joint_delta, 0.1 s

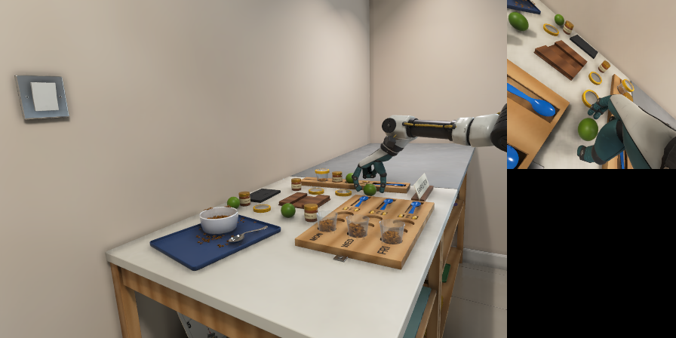R joints 30 53 55 57 -58 -20, 481 -664 27, 0 0 -100, 98 -18 0, 59, tips 15 10 125, 24 83 125, 6 84 126, -10 40 66, -21 39 59. Torso joints 334. Base. Camera 345 428 316, 46 -87 -18, -89 -45 -7

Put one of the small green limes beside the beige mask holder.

R499501501500500500493t500505500i500494500m500494500l500500500 B500500500
